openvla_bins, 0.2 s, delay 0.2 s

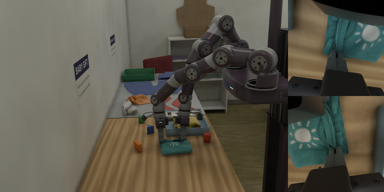R 213 228 1613, -4 99 16, -2 -16 99, 4. L 95 235 1606, 9 98 19, 5 19 -98, 4. Base. Camera 734, -5 -96 -29

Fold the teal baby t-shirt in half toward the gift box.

124 128 129 128 128 128 16 125 128 128 128 128 128 16 128 128 128
